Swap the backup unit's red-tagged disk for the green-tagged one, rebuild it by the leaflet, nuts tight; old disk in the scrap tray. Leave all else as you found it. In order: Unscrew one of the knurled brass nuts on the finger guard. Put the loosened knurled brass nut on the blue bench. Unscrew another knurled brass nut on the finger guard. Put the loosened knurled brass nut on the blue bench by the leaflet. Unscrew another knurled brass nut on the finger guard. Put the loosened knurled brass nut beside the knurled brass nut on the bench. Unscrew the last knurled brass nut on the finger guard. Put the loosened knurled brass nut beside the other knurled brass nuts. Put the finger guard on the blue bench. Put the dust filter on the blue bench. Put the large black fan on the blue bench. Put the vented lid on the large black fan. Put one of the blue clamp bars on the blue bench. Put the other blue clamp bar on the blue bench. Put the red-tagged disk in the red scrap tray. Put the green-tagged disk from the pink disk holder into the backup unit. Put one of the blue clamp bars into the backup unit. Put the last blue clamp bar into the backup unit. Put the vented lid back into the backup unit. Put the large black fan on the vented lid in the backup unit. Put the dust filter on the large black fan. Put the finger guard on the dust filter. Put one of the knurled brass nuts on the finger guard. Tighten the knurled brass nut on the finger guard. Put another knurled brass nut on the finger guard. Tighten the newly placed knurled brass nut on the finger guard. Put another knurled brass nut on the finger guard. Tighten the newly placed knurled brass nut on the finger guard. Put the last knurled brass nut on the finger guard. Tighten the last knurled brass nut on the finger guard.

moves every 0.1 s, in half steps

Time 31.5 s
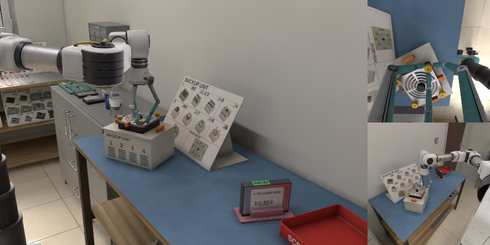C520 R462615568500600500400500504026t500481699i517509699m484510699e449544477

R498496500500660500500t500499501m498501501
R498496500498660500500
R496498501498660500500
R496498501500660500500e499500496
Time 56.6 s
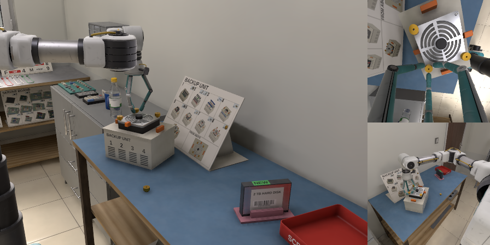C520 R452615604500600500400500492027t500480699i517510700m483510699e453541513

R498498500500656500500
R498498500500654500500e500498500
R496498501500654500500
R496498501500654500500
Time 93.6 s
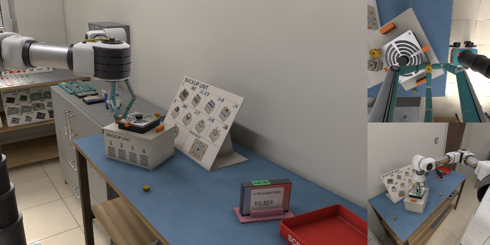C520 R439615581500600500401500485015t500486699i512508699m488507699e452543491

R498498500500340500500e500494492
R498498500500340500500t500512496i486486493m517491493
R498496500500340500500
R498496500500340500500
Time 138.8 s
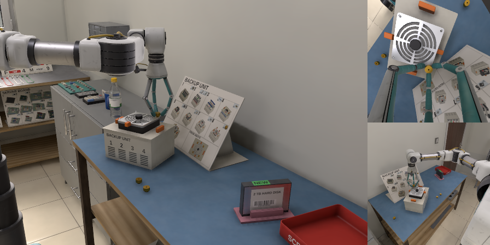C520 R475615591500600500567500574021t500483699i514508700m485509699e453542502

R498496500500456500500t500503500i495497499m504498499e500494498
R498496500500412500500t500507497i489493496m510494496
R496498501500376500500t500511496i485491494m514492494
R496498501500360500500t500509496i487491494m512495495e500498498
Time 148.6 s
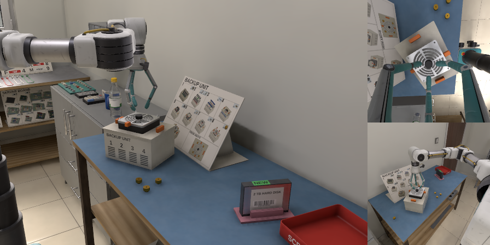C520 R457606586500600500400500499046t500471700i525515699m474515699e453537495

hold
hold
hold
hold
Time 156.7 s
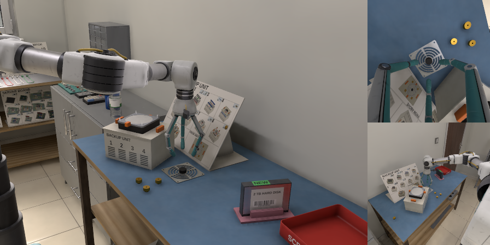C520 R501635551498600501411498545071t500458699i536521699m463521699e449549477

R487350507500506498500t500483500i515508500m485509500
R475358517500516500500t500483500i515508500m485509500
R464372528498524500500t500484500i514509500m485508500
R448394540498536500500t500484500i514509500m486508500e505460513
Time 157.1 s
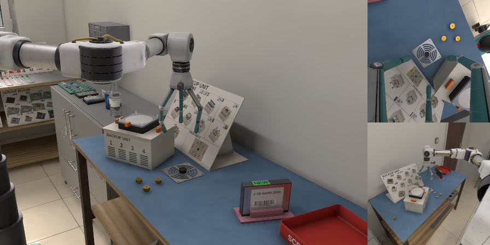C520 R497613554499600501415499553117t500435700i556532700m443533700e449541475

R433416552498546500500t500484500i514508500m486508500e504464517
R418440565498560500500t500484500i515508500m486508500
R404460576500570500500t500489500
R390480586498580500500
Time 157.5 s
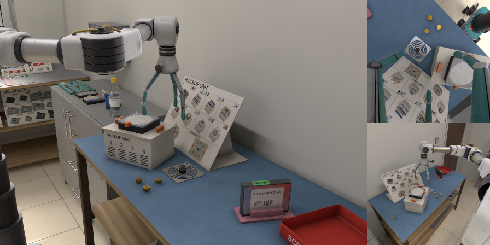C520 R484603565500600500437500578155t500416700i572542700m427542700e450535479

R383492592500586500500e512494548
R383498592500584500500
R390504586500580500500
R407508572500568500500
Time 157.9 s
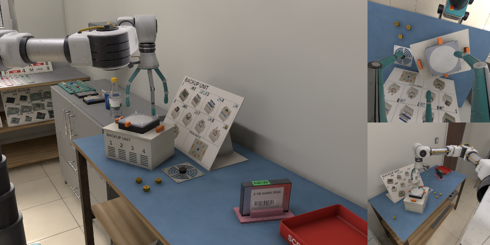C520 R467603579501600500479500598156t500415700i573542700m427542700e452535488

R426518556500554502500
R452526537500534502500
R473530522500520502500
R486526510
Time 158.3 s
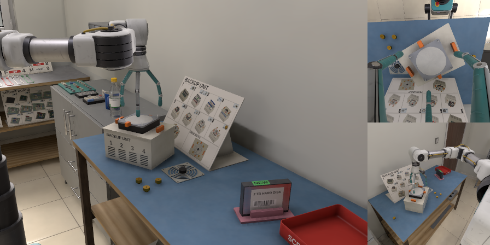C520 R459608585500600499499501600156t500415700i573542700m427542700e453536494

R493518504
hold
hold
hold
hold
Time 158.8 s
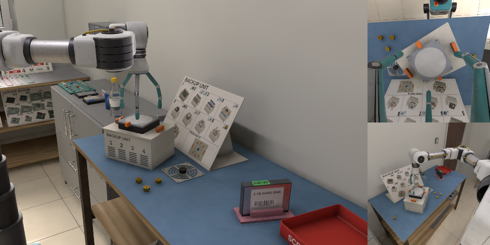C520 R459609586500600500500500600156t500415700i573542700m427542700e453538494

R496506501
R496516501
R496528501
R498534500
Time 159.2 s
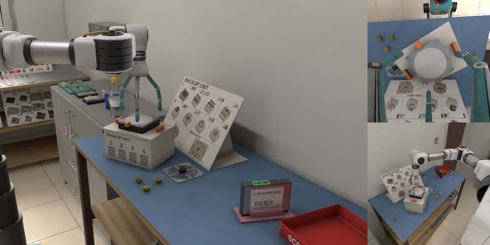C520 R459612586500600500499500600156t500415700i573542700m427542700e453539494

R498536500e499512496
R496534501
R496528501
R496522501
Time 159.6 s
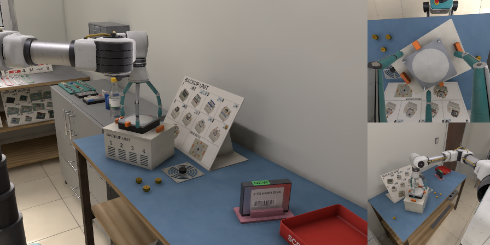C520 R458618586500600500499500600156t500415700i573542700m427542700e453541494

hold
hold
hold
hold
Rt500505500i496498500m505498500
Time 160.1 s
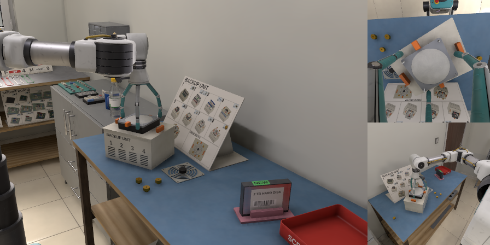C520 R459619586500600500499500600156t500415700i573542700m427542700e453542494

Rt500511500i491495500m509495500
Rt500512500i491495500m510494500
Rt500511500i491495500m510494500
Rt500502501i498499501m504497501
R496498501t500508501i491495501m512491502
Rt500516501i482489501m521486502
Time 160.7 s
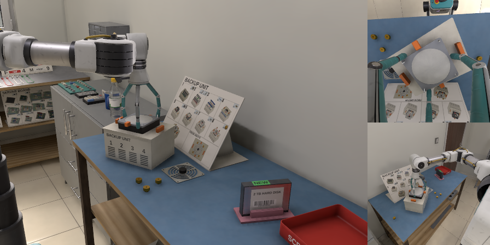C520 R459619585500600500500500600135t500426700i563536700m436538699e453542494

Rt500518501i479488501m523485501
R498496500i481490501m523484501
R498490500
R498482500m523483501
R496474501
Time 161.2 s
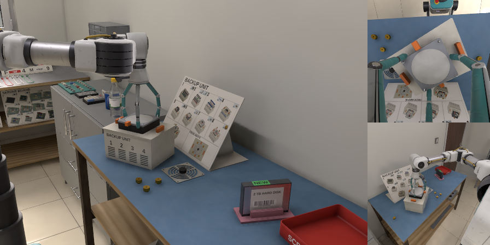C520 R459619585500600500499500600131t500428700i560535700m437538700e453541494

R496468501
R496466501
R496468501
R498474500m522482501
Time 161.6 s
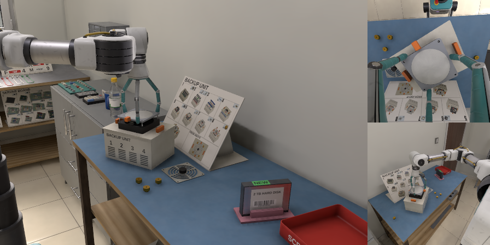C520 R458614586500600500499500600131t500428700i560535700m437538700e453539494

R498482500
hold
hold
hold
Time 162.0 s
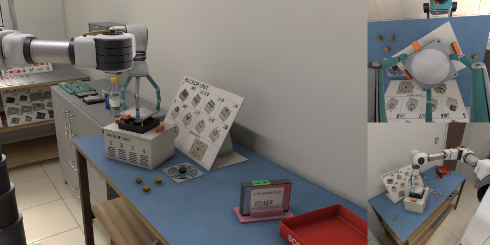C520 R459612585500600500499500600131t500428700i560535700m436537700e453538494

R494482501
R491468504500502498500
R484458510500504498500
R472460520500506498500
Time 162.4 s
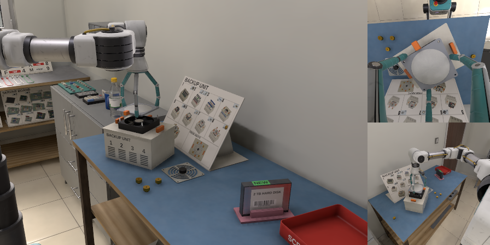C520 R457608586500600500501500600131t500428700i560535700m436537700e453537495

R457470532500512500500
R440480547500516500500t499517501i483491501m522481501e503488536
R422490559500522500500e502488557
R405494572500524500500
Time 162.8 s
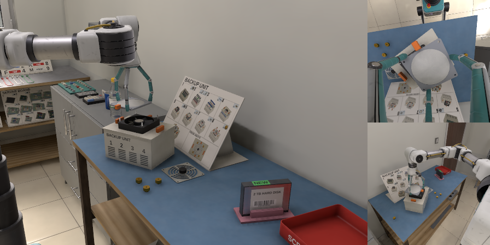C520 R448605594500600500510500599131t500427699i559535700m436537700e453535501

R391496582500528500500m522482502
R384498588502530500500
R386502587502532501500
R391506582502530501500t499517501i484490501m524482501
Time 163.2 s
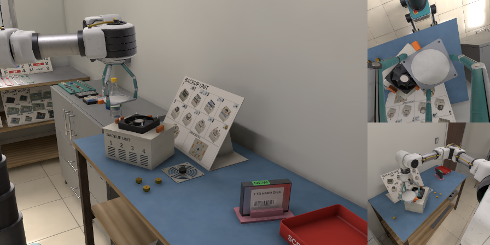C520 R430605608501600500527500596131t500427699i559536700m435537700e452534517

R406518570500526502500
R422534557500520500500
R437558545500516500500e486528557
R450580538502512500500t499517501i485490501e488542542
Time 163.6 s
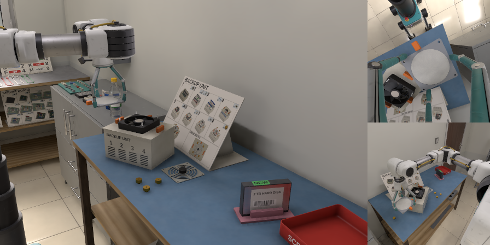C520 R418611617500600500538500593131t500427699i559535700m435537700e450537530

R460606529502510500500t499517501e488558534
R467626523502508500500t499518501e487572530
R470636520502508500500t499518501e487578522
R474636519502508500500t499518501e483580523
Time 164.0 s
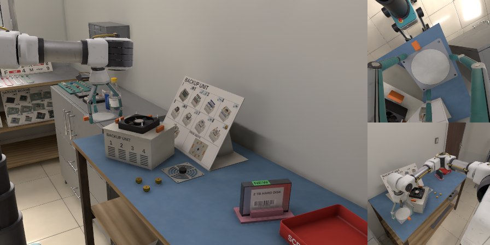C520 R413632621500600500543500590131t500428699i559535700m435537700e448547536

R475626517t499518501m523482501e482574519
R479612514502504500500t499518501i486490500
R484590508502502500500t499517501
R489570505502502500500t498517501
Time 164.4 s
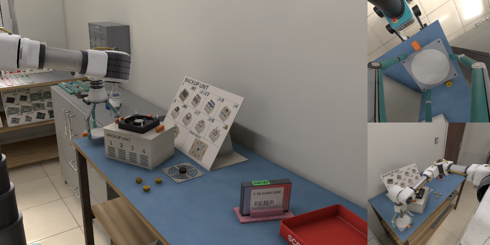C520 R410650623500600500545500589131t500427699i560535700m436537700e445558540

R494550501t498518501i486491501m524482501
R496536501t498518501
R496524501t498518501
R498516500t498518501
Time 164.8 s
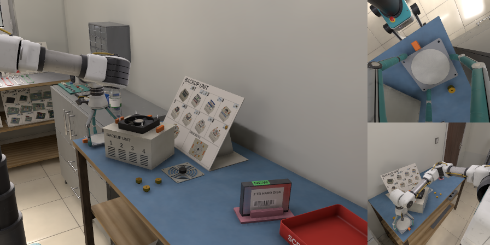C520 R410656623500600501545499589131t500428699i560535700m436537700e443562540

R498510500t498518501
R499506502t498518501i486492501
Rt498517501i487492501m523481501
Rt498517501
Rt498517502
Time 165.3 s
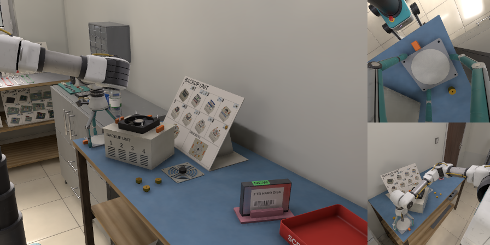C520 R410657624500600501545499589131t500428699i560535700m436537700e443563540

Rt498518502
Rt498517501
Rt498518501
Rt499509501i494496501m512491501
Rt500500501i500500501m500500501
Rt500499500i501500500m499500500
Rt500499500i501501500m499500500
R496490499t500498500i502501500m499500500
R496474499t500498500i503502500m498501500
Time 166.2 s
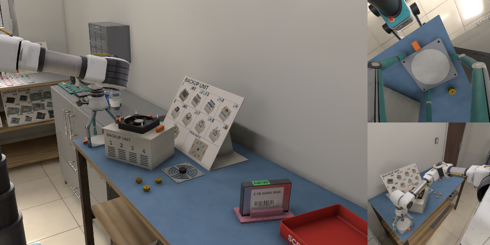C520 R410657623500600501545499589136t500425700i562536700m434539700e443563540

R498450500t500491500i510505500m493504500
R500430500t500490500i512506499m491505500e512454499
R503408497498494500500m495503500e515444494
R507388494498488500500e518432489
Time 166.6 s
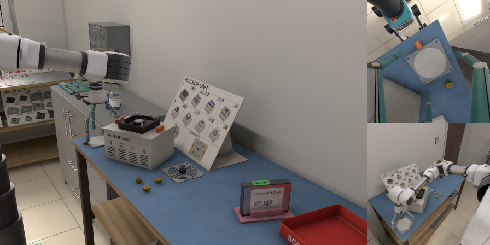C520 R410648623501600501545499590159t500414700i574542700m425543700e445557540

R512372489498482500500i501501500e518426483
R515362486500480498500e518418481
R518362483500474498500
R524370481498468500500
